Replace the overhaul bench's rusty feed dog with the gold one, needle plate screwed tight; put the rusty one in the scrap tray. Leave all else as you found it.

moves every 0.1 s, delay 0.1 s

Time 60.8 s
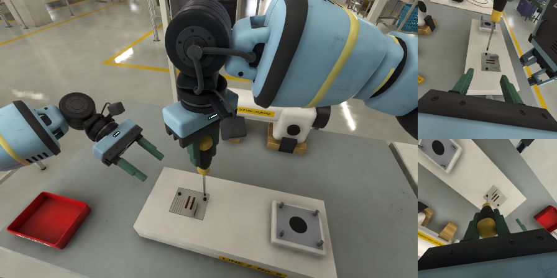C545 R496576311500600500418500443029e572533296 L466600325577552464458500409060e376570283 E506545

R499500501499555501500
R497500502500555500500e498490498
R495500503500555500500
R494500504500555501500
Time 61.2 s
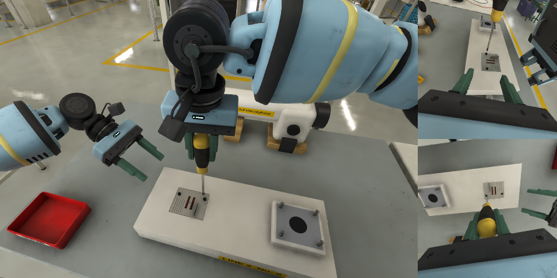C545 R496576312500600501403500523029e571530295 L466601325577552464458500409060e376570283 E506545

R493500504500555501500
R492499504499555501500e491489498
R491499504499554501500
R490499504500555500500
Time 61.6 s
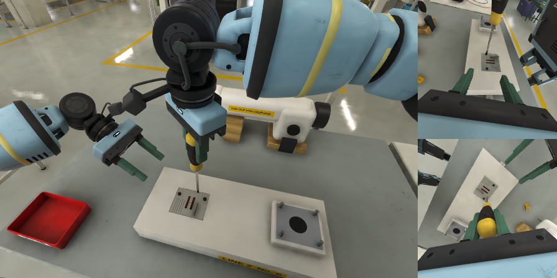C545 R492576314499600500451500587029e568526295 L466600325577552464458501409060e377570283 E506545

R490500504500555500500
R490500504500555501500
R490500504500554501500
R490500504500554501500e486489497
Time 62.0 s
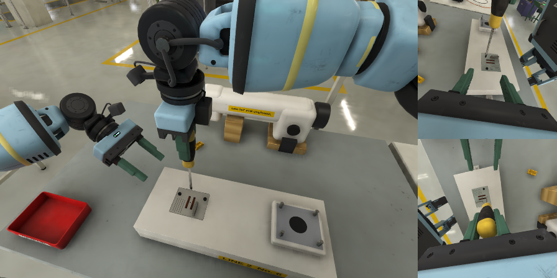C545 R488576316500600500532500595029e563522294 L466601325577552464458500409060e377570283 E506545

R490499504500555501500e486487496
R490499503500554500500
R492500503499555500500
R492499503500555501500
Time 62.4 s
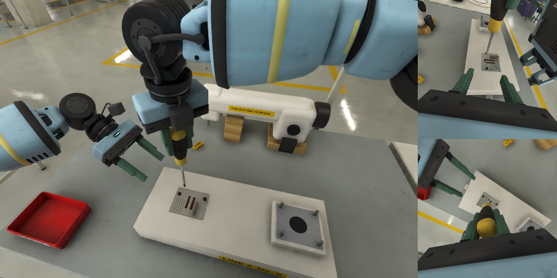C545 R484576317500600500591500541029e558518292 L466600324577552464458500409060e377570283 E506545

R494500502500555501500
R496500501500554501500
R497500500499554500500e493487493
R498500500499555500500
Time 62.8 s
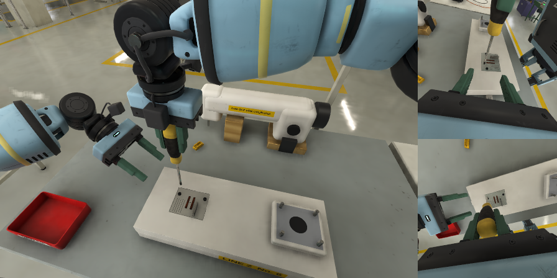C545 R481576318499600501592501460029e554514290 L466600325577552464458500409060e377570283 E506545

R499499500500555500500
R500499500500555501500
R499499500500551501500
R499500500499531500500
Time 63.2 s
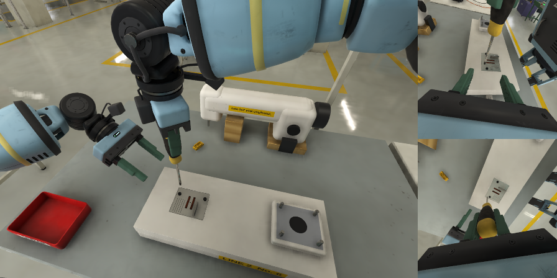C545 R481576318500600501533501405029e551508287 L466601325577552464458500409060e377570283 E506545

R500500500500511500500
hold
R501499500500500500500
R500501499
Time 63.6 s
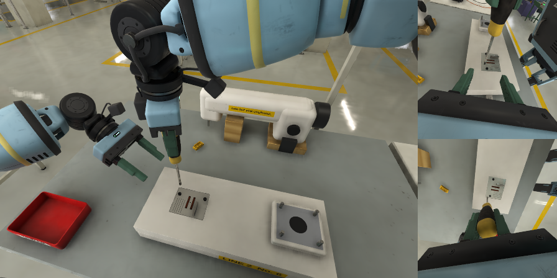C545 R481576318500600501514501401029e550507286 L466601325577552464458500409060e377570283 E506545

R498507495
R497512490
R498510492
R500506497
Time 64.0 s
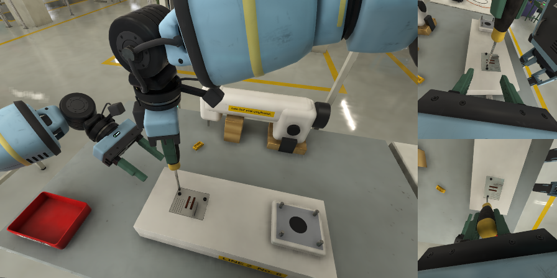C545 R480579315500600500514500401029e550507286 L466601325577552464458500409060e377570283 E506545

R500506500
R500507501500496500500
R500504500500476500500
R501503500500454500500
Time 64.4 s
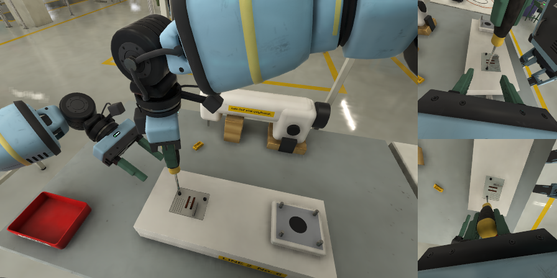C545 R480581315500600500521500402029e550508287 L466601325577552464458501409060e377570283 E506545

R501503501500444500500
R501503501500441500500
R501503501500441500500
R501503501500441500500
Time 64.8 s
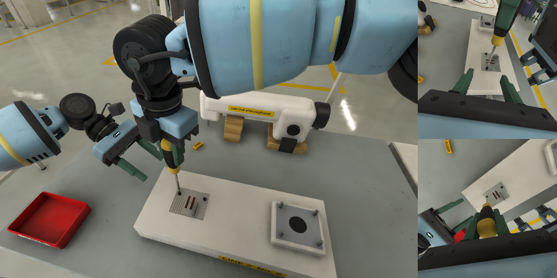C545 R480581315500600500587500450029e552514290 L466601325577552464458500409060e377570283 E506545

R501502501500441500500
R501502501500442500500e505511504
R501502501500441500500
R500502501500441500500
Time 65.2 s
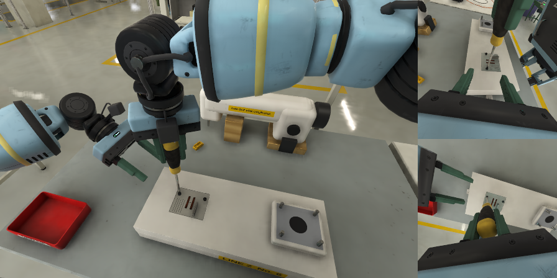C545 R481581315500600499593501536029e554519293 L466600324577552464458500409060e376569283 E506545

R500502501500441500500
R500502501500441500500
R500502501500441500500
R500502501500441500500
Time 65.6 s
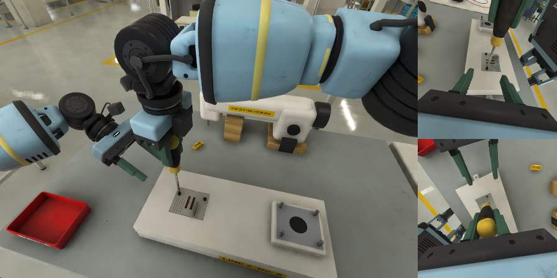C545 R480581316500600499531501595029e555524294 L466600324577552464458500409060e376569283 E506545

R500502501500442500500
R500502500500442500500
R500502500500442500500e500505501
R500502500500441499500
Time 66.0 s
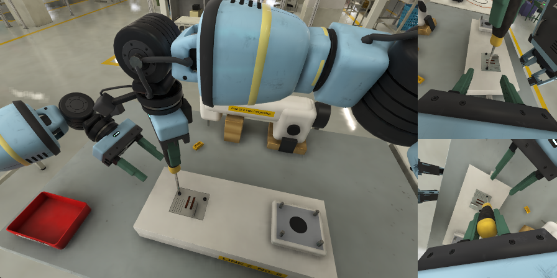C545 R480581316500600499447501585029e555529295 L466600324577552464458500409060e376570283 E506545

R499502500500441499500
R500502500500441499500
R500502500500440500500
R500502500500441500500
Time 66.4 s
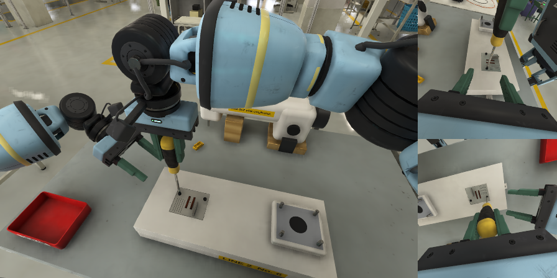C545 R480581316500600500401500513029e554531296 L466601325577552464458500409060e377570283 E506545

R500502499500441499500
R500501499500445499500
R501498500500466500500
R502494501499491500500
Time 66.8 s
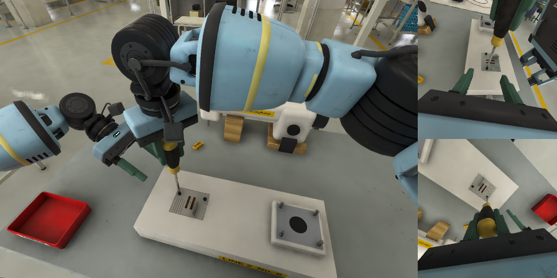C545 R480581316500600500422500437029e554534296 L466600325577552464458500409060e377570283 E506545

R501493501500522500500
R500497500500546500500
R500500500500556500500e502492498
R501500501500558500500
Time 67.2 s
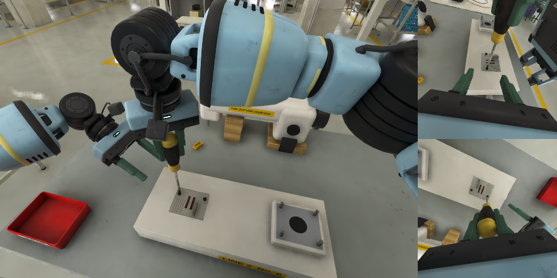C545 R480580316500600500403500474029e554533296 L466600325577552464458500409060e377570283 E506545

R501499501500558500500
R501500500499558501500
R500499500500558501500
R500500500500558500500e499491498
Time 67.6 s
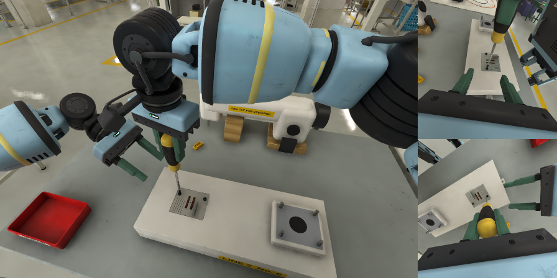C545 R480580316500600499418500557029e555530296 L466601325577552464458500409060e377570283 E506545

R501500499500558500500
R501499499500558500500
R501499499500558500500e500489497
R500500500500558500500
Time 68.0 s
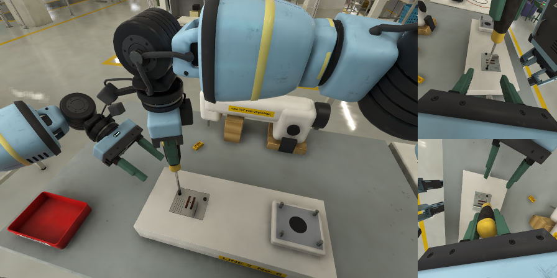C545 R481579316500600500492500600029e555526295 L466601325577552464458500409060e377570283 E506545

R499500499500558501500
R499499499500558501500
R500499499500558500500e498486495
R500500499499558500500
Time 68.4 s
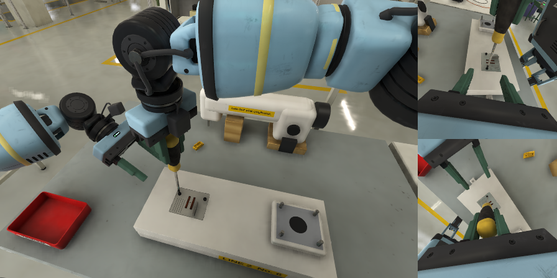C545 R481579315500600500572500570029e555522293 L466600325577552464458500409060e377570283 E506545

R499500500499558500500
R499500500500558500500
R500499500500558500500
R499500499500557500500
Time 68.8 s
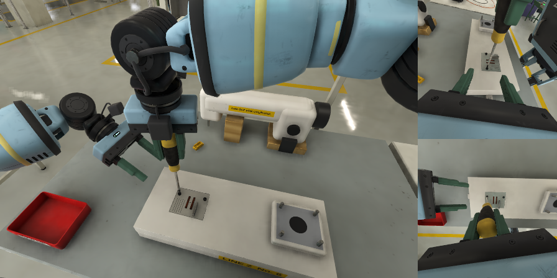C545 R480579315500600500599500489029e553516291 L466600325577552464458500409060e377570283 E506545

R499500500500558500500e492484492
R499500500500554500500
R500499500500534500500
hold
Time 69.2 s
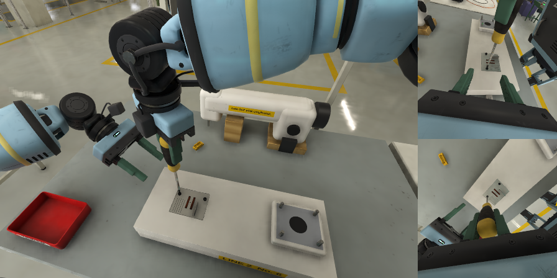C545 R480580315500600500561500421029e551510288 L466600325577552464458500409060e377570283 E506545

hold
R500499500500500500500
hold
R500501500
R500505500
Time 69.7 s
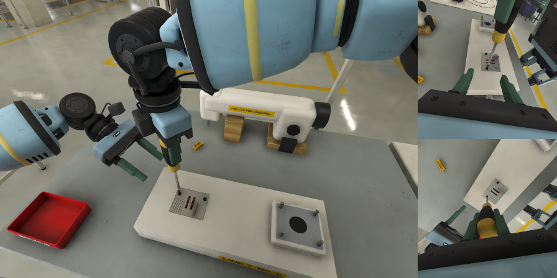C545 R480579315500600500557500418029e551509288 L466601325577552464458500409060e377570283 E506545

R499508500500496500500
R499506500500476500500
R500502500500454500500
R501502500500444500500
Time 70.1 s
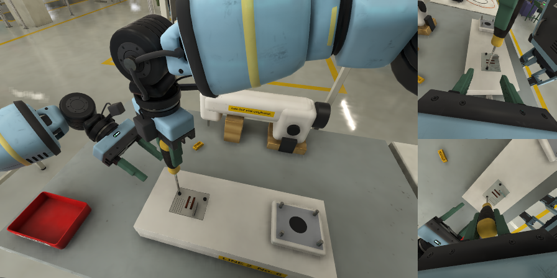C545 R480581315501600500575499434029e551511289 L466600325577552464458500409060e377570283 E506545

R501502500500442500500
R501502501500442500500
R501502501500441500500
R501502501500441500500
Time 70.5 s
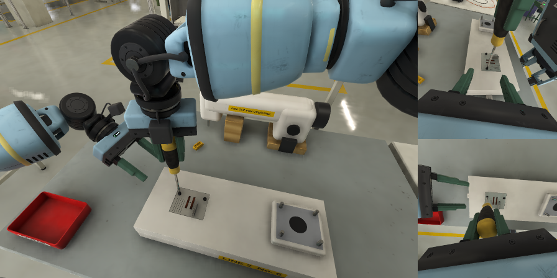C545 R480581315501600500599499516029e553517292 L466601325577552464458500409060e377570283 E506545

R501502501501442500500
R501502501501441500500
R501502501500441500500
R501502501500441500500
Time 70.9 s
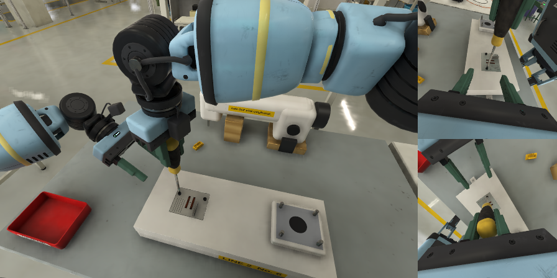C545 R480581315500600500551500586029e554523294 L466601325577552464458500409060e377570283 E506545

R500502501500441500500e502507502
R500502501500442500500
R500502501500442500500
R500502501500442500500
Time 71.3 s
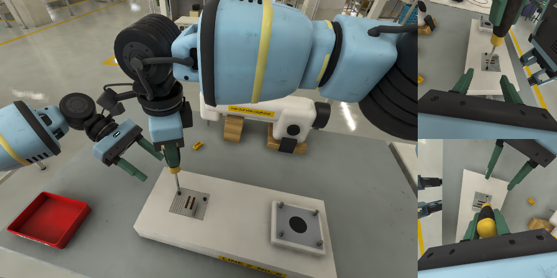C545 R480581316500600500466500594029e555526295 L466600325577552464458500409060e377570283 E506545

R500502501500441500500
R500502501500441500500
R500502501500441500500
R500502500501442500500
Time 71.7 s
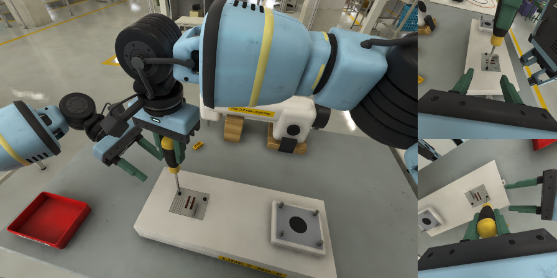C545 R480581316499600500406500534029e555530296 L466600325577552464458500409060e377570283 E506545

R499502500501442500500
R499502501500441500500
R499501501500445499500
R500497500501466500500
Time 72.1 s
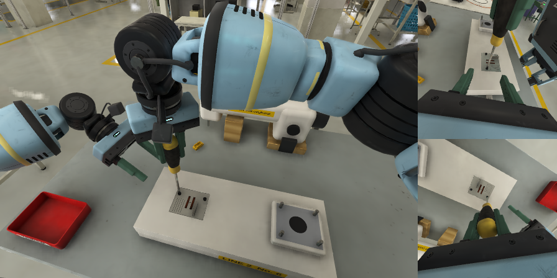C545 R480581316500600499414499449029e555533296 L466600325577552464458500409060e376570283 E506545

R500493500501492500500
R500493500500522500500
R500498500500546500500e500491498
R501500500500556500500
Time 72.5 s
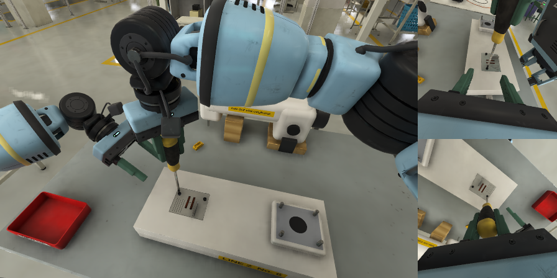C545 R480579316500600500411500454029e554533296 L466600325577552464458500409060e376570283 E506545

R501499501500558501500
R501500500499557501500
R501500500499558501500
R500500500500558500500e499491498
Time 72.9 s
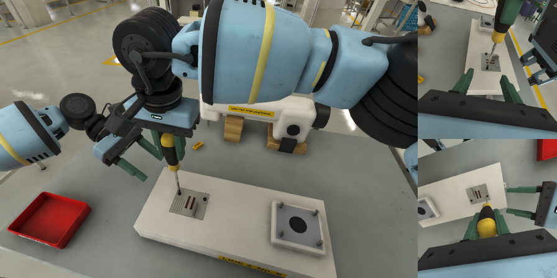C545 R480579316500600500408500538029e555530296 L466601325577552464458500409060e377570283 E506545

R500500500500558500500
R500499500500558500500
R501500499499558501500
R501499499500558501500e500488497
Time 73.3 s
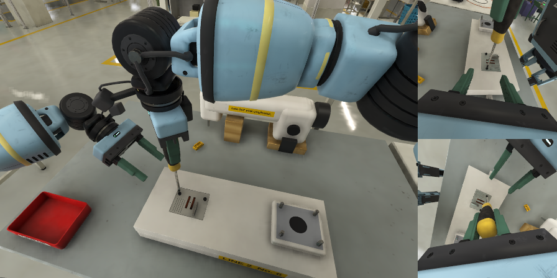C545 R480579316500600500471500596029e555526295 L466601325577552464458500409060e377570283 E506545

R501500500500558500500
R500499499499558500500
R499500499499558501500
R499499499500558500500e499487495
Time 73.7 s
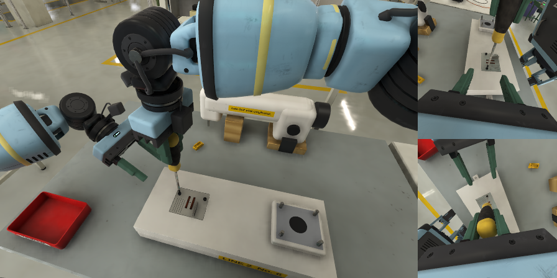C545 R481579316500600499555501584029e555522294 L466600325577552464458500409060e377570283 E506545

R500500499500558500500
R500500499500558500500
R499499500499558500500
R499499500499557500500e493485493
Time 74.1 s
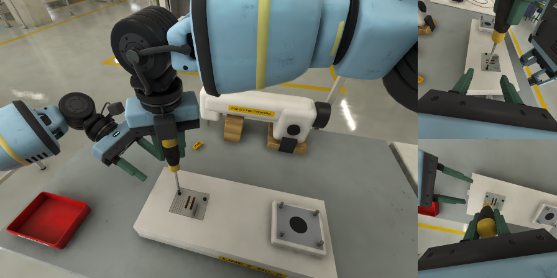C545 R480579315500600500599500511029e554516291 L466600324577552464458500409060e376570283 E506545

R499500500500557500500
R499500500500558500500
R500500500500554500500
R500499500500534500500
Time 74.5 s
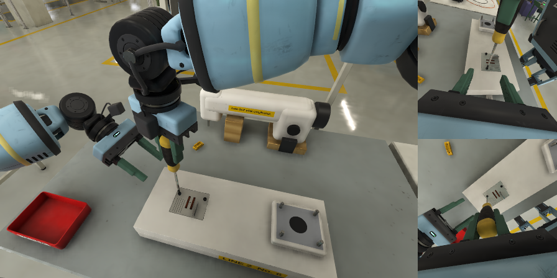C545 R480579315500600500572500431029e551511289 L466600325577552464458500409060e377570283 E506545

R500500500500512500500
R500500500
hold
R500500500
R500505500
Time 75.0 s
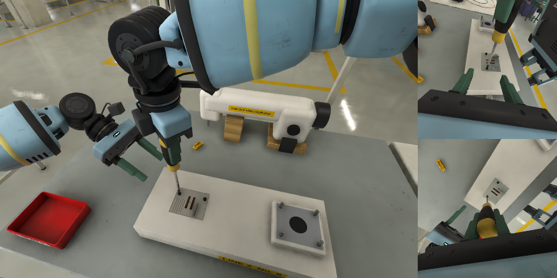C545 R480579315500600500557500418029e550509287 L466600325577552464458500409060e377570283 E506545

R500509499500496500500
R500506499500476500500
R500502500500454500500
R500502500500444500500
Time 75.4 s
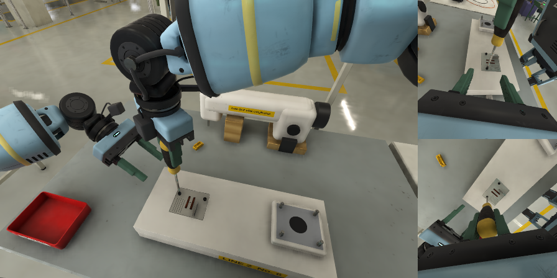C545 R480581315500600500569500428029e551510288 L466600325577552464458500409060e377570283 E506545

R501502500500442500500
R501502501500442500500
R501502501500442500500
R501502501500442500500
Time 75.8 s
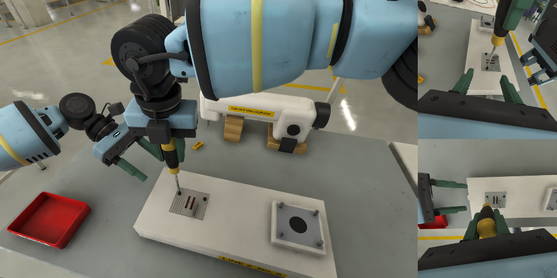C545 R480581315500600500600500505029e553517291 L466600325577552464458500409060e377570283 E506545

R501502501500441500500
R501502501500441500500e503511504
R501502501500441500500
R500502501500442500500
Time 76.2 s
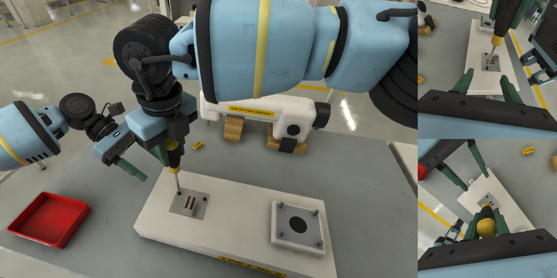C545 R480581315500600500560500580029e555522294 L466601325577552464458500409060e377570283 E506545

R500502501500442500500
R500502501500442500500
R500502501500441500500
R500502501500442500500
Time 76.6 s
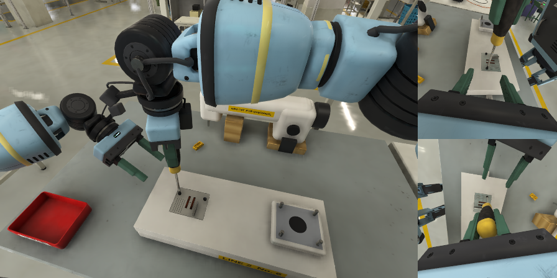C545 R480581316500600500476500597029e555527295 L466601325577552464458500409060e377570283 E506545

R500502501500442500500
R500502501500441500500
R499502501500441500500
R499502500501442500500e499504501
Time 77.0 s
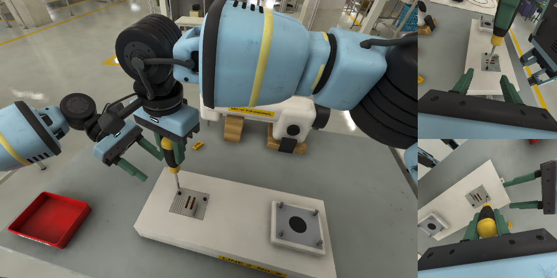C545 R480581316499600500410500544029e555531296 L466601325577552464458500409060e377570283 E506545

R499502500501442500500
R500502500500442500500
R500501500500445500500
R500497500500466500500
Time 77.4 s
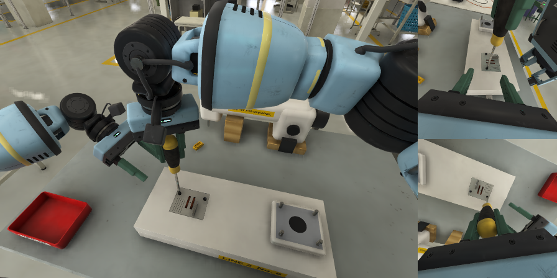C545 R480581316500600500409500459029e555533296 L466601325577552464458500409060e377570283 E506545

R500493500500492500500
R500493500500522500500
R500497501500546500500
R500500501500556500500
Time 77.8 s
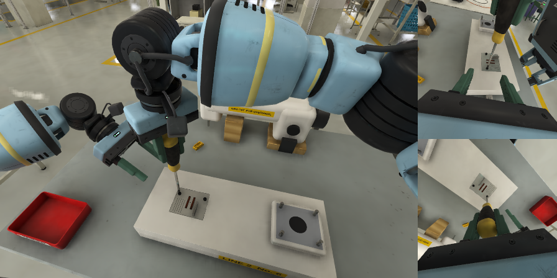C545 R480579316500600500416499446029e555532296 L466601325577552464458500409060e377570283 E506545

R500500501500558500500e501491498
R501500500500558500500
R501499500500558501500
R501499500499558501500
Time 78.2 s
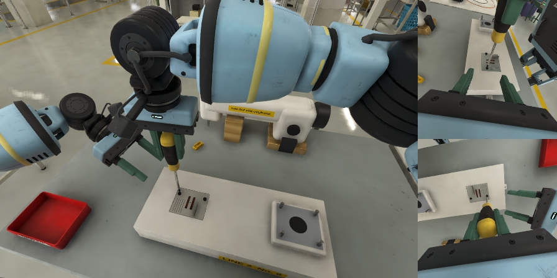C545 R480579316500600500404500528029e555529295 L466601324577552464458500409060e377570283 E506545

R501500500499558501500
R501500500500558500500e500489497
R500500499500558500500
R500499499500558500500
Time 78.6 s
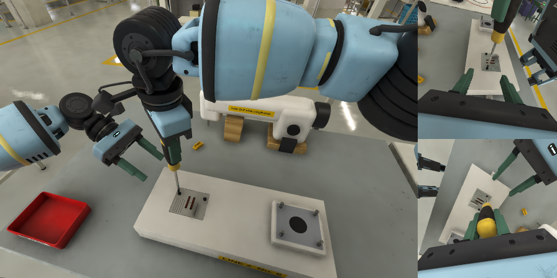C545 R481579316500600500460500592029e555526295 L466601325577552464458500409060e377570283 E506545

R500500499499558500500
R500499499500558501500e499487496
R500500499500557501500
R500499499500558500500
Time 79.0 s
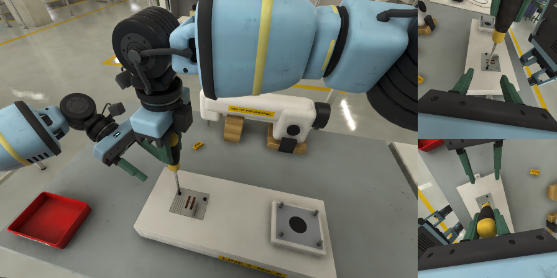C545 R480579316500600500545500589029e555521293 L466601325577552464458500409060e377570283 E506545

R500500499499558500500
R499500500499559500500
R499500500500558500500e496486493
R499499500500558500500
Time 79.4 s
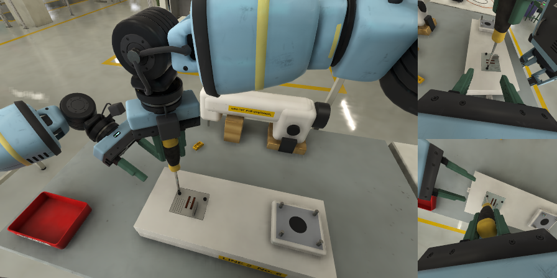C545 R480579316500600499598500522029e554517292 L466601325577552464458500409060e377570283 E506545

R499499499500558500500
R499499500500557501500
R500500500499554501500
R500500500499534500500e495490494
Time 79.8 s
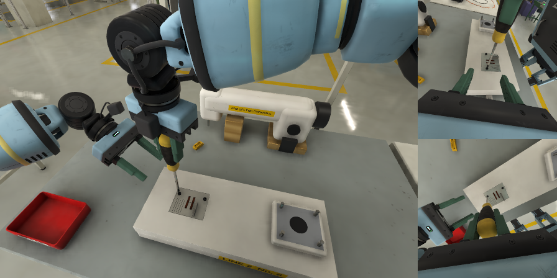C545 R480579315500600500579500439029e551510288 L466600324577552464458501409060e376569283 E506545

hold
hold
R500500500500500500500
hold
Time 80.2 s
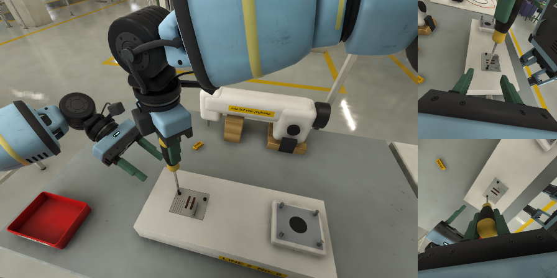C545 R480579315500600500558500418029e550508287 L466600325577552464458500409060e377570283 E506545

R500500500
R500505500
R501509500500496500500
R501506501500476500500
